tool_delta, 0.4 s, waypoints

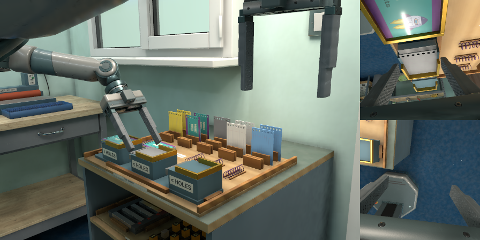R 168 70 529, 0 100 0, 69 0 -72, 128. L -110 266 867, 45 75 -49, 73 0 68, 86. Base. Camera 360, -1 23 97, 100 3 0

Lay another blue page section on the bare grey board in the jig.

R500500500 L442534481499523533500 B500500500
